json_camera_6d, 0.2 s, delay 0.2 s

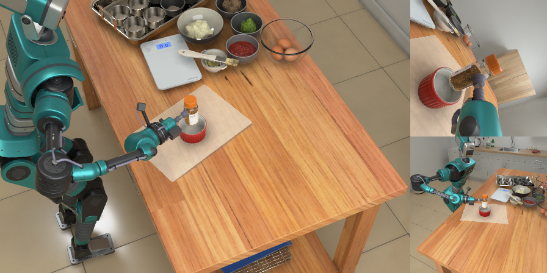R -57 -71 1887, 73 -54 42, 18 -44 -88, 0. Camera 1571, -2 -61 -79
{"arm": {"position": [-0.057, -0.071, 1.887], "rotation": [-0.659, -0.720, 0.219, 0.184, -0.437, -0.881], "gripper": 0.000}}

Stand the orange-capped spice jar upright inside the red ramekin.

{"arm": {"position": [-0.057, -0.066, 1.894], "rotation": [-0.659, -0.719, 0.219, 0.185, -0.438, -0.880], "gripper": 0.000}}
